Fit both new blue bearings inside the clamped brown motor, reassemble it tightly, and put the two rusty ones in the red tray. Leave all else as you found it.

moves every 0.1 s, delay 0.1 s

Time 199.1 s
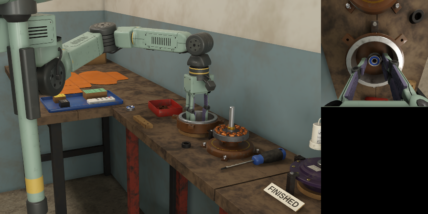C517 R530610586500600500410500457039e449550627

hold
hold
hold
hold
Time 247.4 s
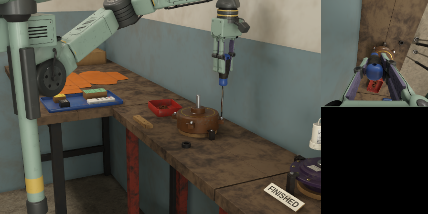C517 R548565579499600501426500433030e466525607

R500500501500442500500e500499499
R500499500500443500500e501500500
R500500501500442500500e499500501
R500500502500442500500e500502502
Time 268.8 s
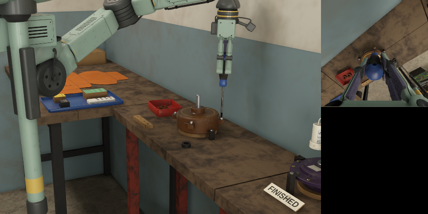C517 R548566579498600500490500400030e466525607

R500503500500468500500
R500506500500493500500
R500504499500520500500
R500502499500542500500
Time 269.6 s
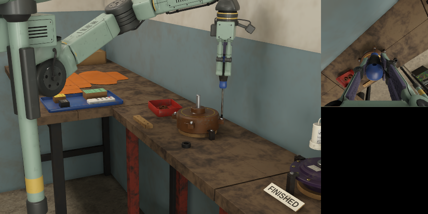C517 R548568579499600501466500406030e467530609

R499502500500555500500
R499502500500555500500
R499501500500555501500
R499501500501554501500
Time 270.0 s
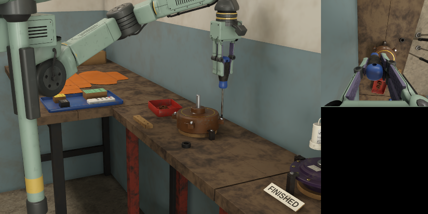C517 R548568579500600501408500460030e468534610

R499501500500554500500
R499501501500556500500e499505503
R499502501500556501500e496495501
R499502501501552500500
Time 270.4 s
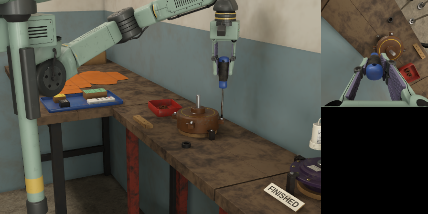C517 R548568579501600501407501538030e469537611

R499502500501532500500
R500502500501514501500
hold
hold
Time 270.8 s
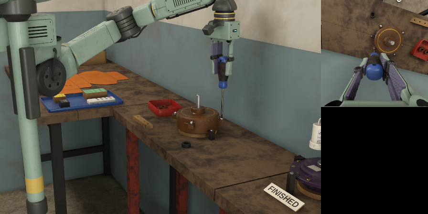C517 R548568579502600501435501576030e468536612

R500489500
R500477500500498501500
R499471499501479500500
R498479499501458499500
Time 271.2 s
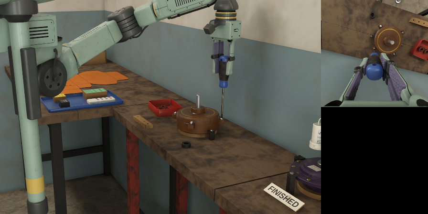C517 R548565579500600500435500576030e468535610

R498495508500447500500
R495501517500446500500
R488499528500445500500
R483499536500446500500
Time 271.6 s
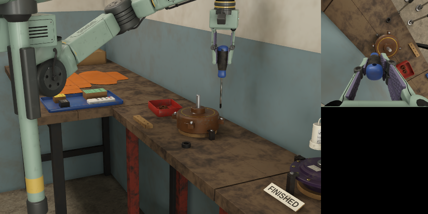C517 R547559582500600502401500515030e466528609

R481500541500446500500
R482501539500447500500
R486500531500446500500
R491499522500446500500
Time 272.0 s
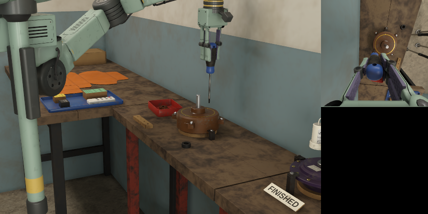C517 R539559598499600501421500439030e455525615

R496500511500446500500e493494500
R499500504501446500500e497499500
R499500501501447500500
R500499501500447500500e500500500
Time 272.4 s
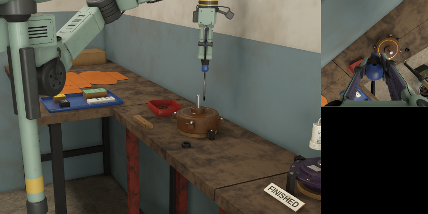C517 R536559605499600500490500400030e451523616

R500499501499446500500
R500500501499445500500e500502502
R499500500500446500500e499503502
R499500500500447500500e498500501
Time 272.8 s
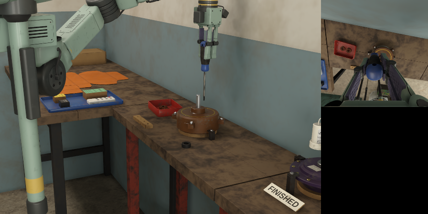C517 R536559605499600499566500424030e451523616

R499499500500447500500e498501502
R499500500500446500500
R499505500500446501500e497504503
R499508500500445500500e497504504
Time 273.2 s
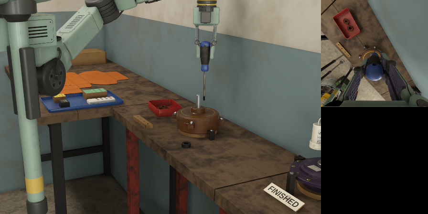C517 R536559605500600498600500494030e449523616

R500511500500445500500e495502503
R499510500500450500500e497504504
R499505499500469500500e499505504
R500502500
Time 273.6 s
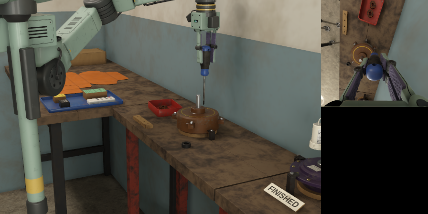C517 R536564605501600499574500567030e448524618

hold
R500500500500500500500
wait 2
R501501499
R502502499
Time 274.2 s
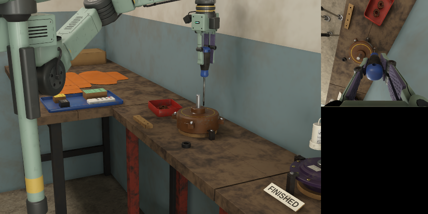C517 R535564605501600499567500575030e448525618

R501503499
R500503499
R500504500
R500504500500503500500
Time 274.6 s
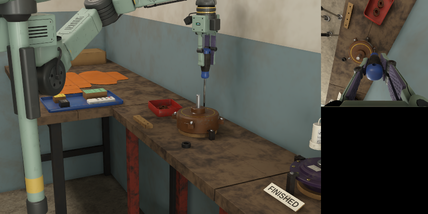C517 R536565604501600499567500574030e448525619

R500504500500523500500
R500503501500545500500
R501502501499554500500
R501502500500555500500
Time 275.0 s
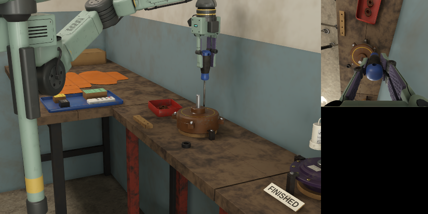C517 R536567605501600499588500547030e449528620

R501502500500556500500
R501502500500556500500
R501502500499556500500
R501502500500557500500e507514502
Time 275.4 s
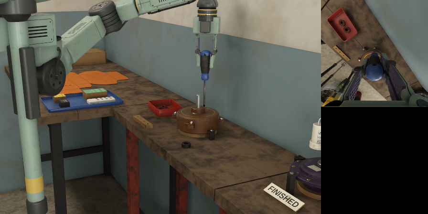C517 R536567605499600499594500467030e452533621

R500502499500556500500e503504500
R500502500500555500500
R500502500500557500500
R501502499500556501500e502501499
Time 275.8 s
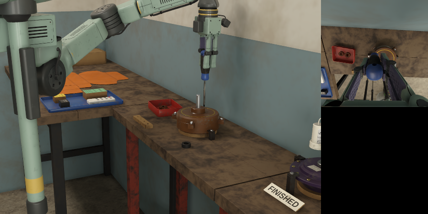C517 R536567604499600500537500407030e453535621

R500502499500557501500e499494498
R500502499500556500500
R499502500500556500500
R500501500500556501500e498498500
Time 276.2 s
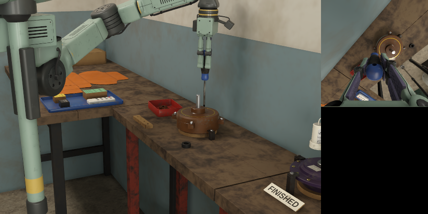C517 R537567604499600501456500410030e454535621

R500502500500555501500
R499502500500556500500e498502502
R499501500500557500500e497501502
R499501500500557500500e496497501
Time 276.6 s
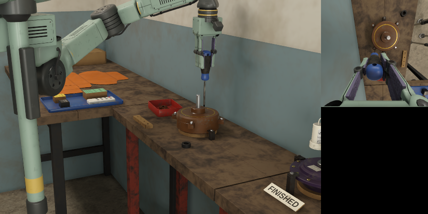C517 R536567604500600502404500472030e453535621

R499501500500557500500
R499501501500557500500
R500501501500556500500e497498501
R500502500500552500500
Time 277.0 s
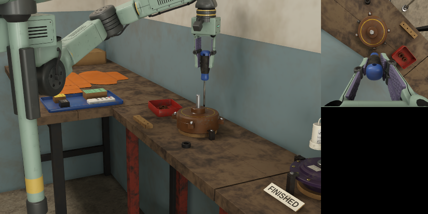C517 R536567604501600501416500555030e452537622

R500501500500533500500
R500501500500512500500
hold
hold
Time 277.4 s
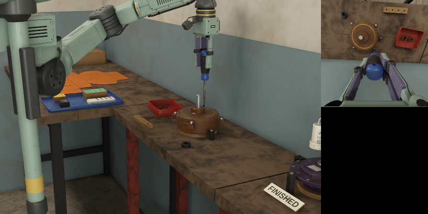C517 R536567604502600501453500588030e452536622

R501498500
R501495500500496500500
R500495500500476500500
R500497499500454500500
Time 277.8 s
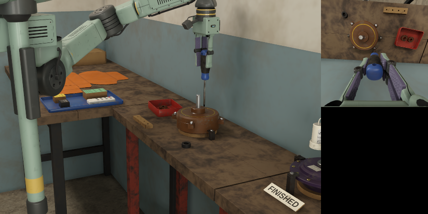C517 R536566604502600501451500587030e452536622

R501499500500444500500e497486495
R501500499500444500500
R500499500500443500500
R501499500500442500500
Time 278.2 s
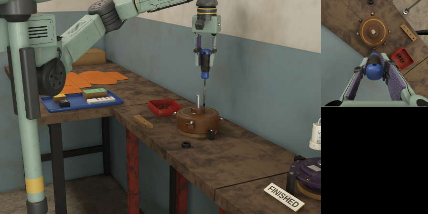C517 R536566604500600502404500529030e451530620

R501500500500442500500
R501500500500442500500
R501500501500443499500e500496498
R500499501500443499500
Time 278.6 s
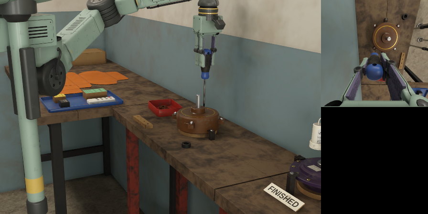C517 R536566604499600501416500446030e451525617

R500500501500441500500e501499499
R500499501500442500500e502502500
R501500500500443500500
R500500501500442500500e500501501
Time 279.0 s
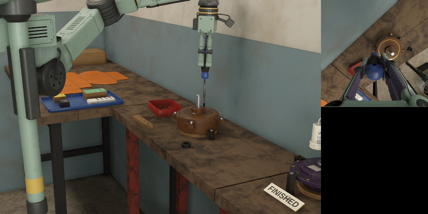C517 R537565604498600500486500401030e451525617

R499499501500441500500
R499500501500442500500e499502502
R499500500500443500500e499503502
R500500500500442500500e499504503
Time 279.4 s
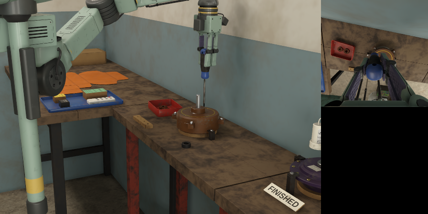C517 R536565605499600499567500425030e450525617

R499500501500443500500e498501502
R499500500500443500500e497498501
R499499500500441500500e497500501
R499500500500445500500
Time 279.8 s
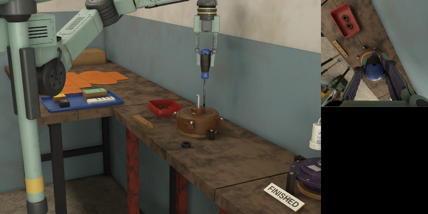C517 R536566605500600498600500501030e449525618

R499503500499467500500
R500505500500492500500
R501505500500522500500
R501502500500545500500
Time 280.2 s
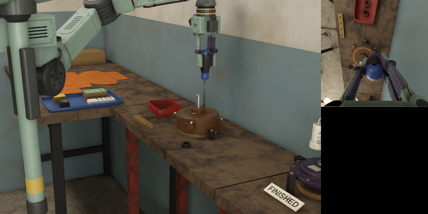C517 R536567605501600498587500549030e448525618

R501501500500556500500
R501502500500559500500
R501502500499559500500
R501501500499558500500
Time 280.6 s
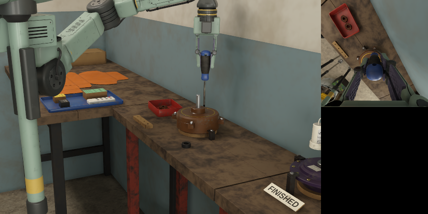C517 R536567605500600499597500477030e451529619

R500501499500557500500
R500501499500558500500
R500501499500558500500
R500501500499558501500
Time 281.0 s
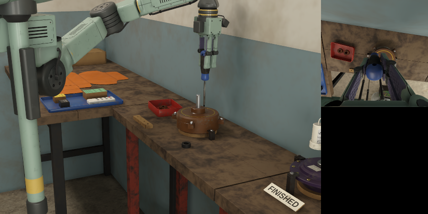C517 R537567604499600500545500411030e453534620

R500501500500558501500e500498499
R500501499500559500500
R499501499500557500500
R500501499500558500500e500502501
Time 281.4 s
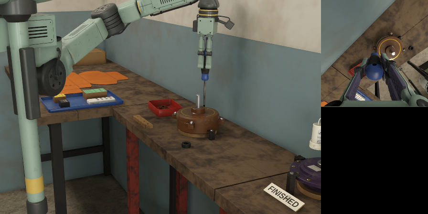C517 R537567604499600501462500408030e453535621

R500501500500559501500e498495499
R499502500500559500500
R499502500500558500500
R499501500500557500500e497498501
